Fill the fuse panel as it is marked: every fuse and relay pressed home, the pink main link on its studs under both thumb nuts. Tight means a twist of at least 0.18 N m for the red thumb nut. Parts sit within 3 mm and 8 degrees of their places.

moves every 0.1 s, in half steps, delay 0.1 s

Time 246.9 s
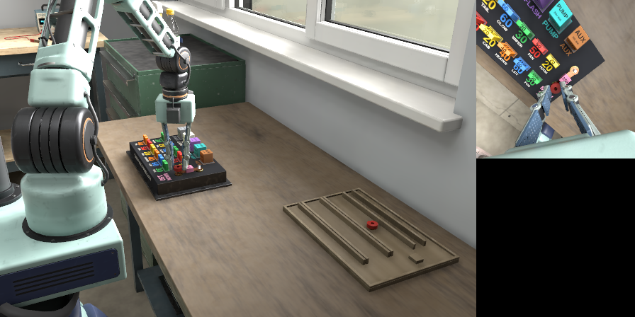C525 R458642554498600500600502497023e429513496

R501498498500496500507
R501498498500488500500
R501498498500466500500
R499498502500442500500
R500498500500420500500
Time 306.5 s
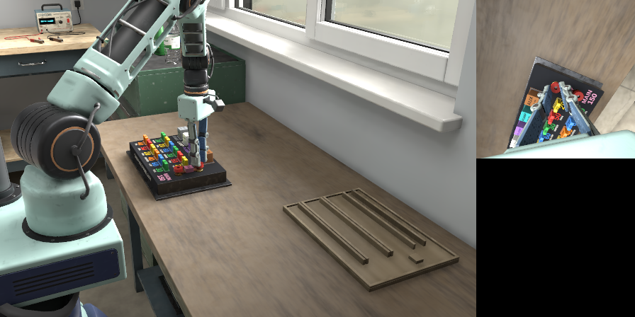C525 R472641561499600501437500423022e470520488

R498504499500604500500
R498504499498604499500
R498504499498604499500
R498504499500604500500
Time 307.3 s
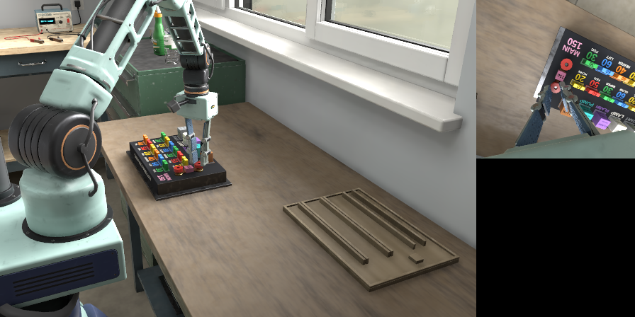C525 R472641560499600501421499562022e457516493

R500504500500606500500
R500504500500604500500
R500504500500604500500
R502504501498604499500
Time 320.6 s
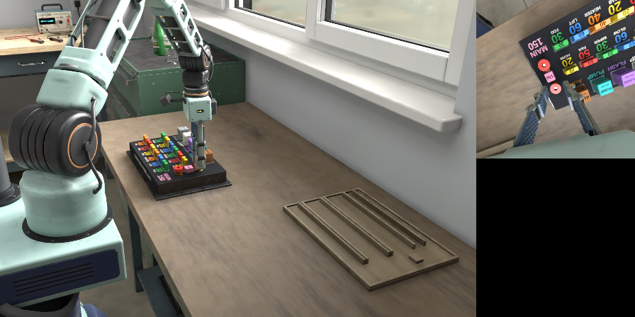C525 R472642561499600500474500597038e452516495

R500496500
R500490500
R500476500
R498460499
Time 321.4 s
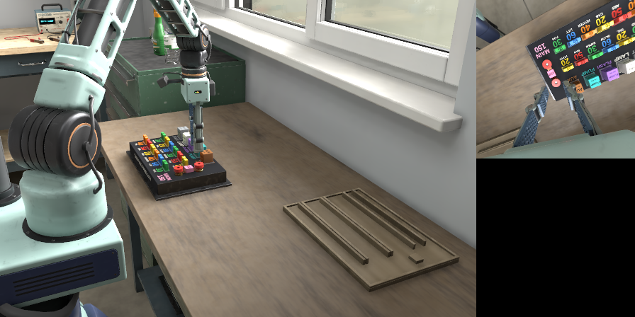C525 R470627560499600501475499597041e450510490

R449422476
R453440478
R465460485
R478478491
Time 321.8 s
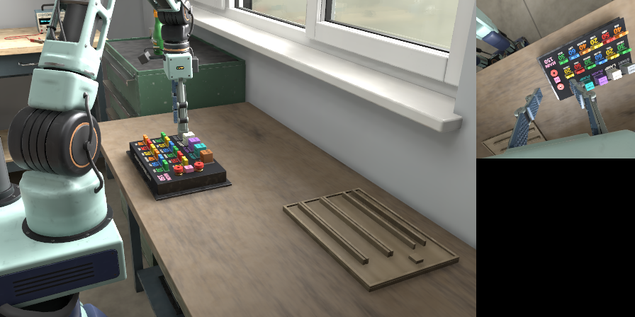C525 R460611555500600501474499597069e442500478

R491490496
R496498498
hold
hold
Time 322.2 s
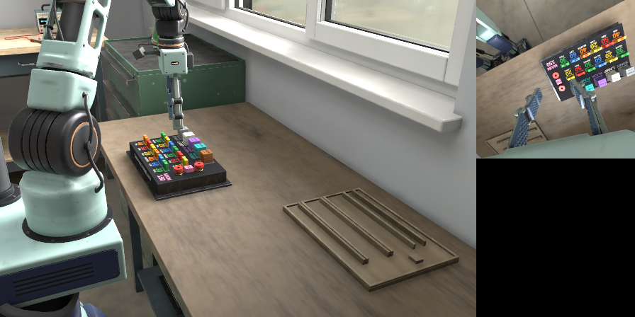C525 R458609554499600500474500597070e441500477

hold
hold
hold
hold
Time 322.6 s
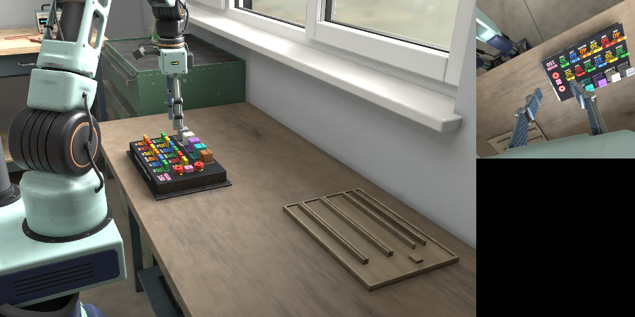C525 R458610554499600500474500597070e441500478

hold
hold
hold
hold
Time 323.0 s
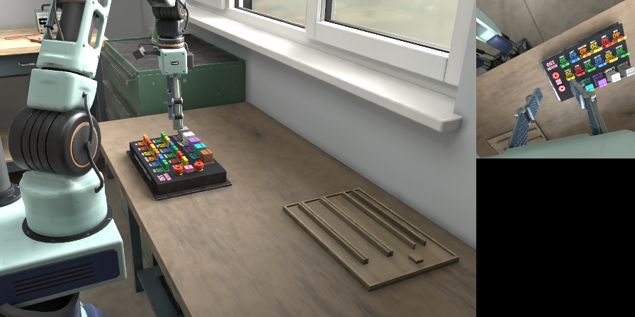C525 R458610554499600500474500597070e441500478

done
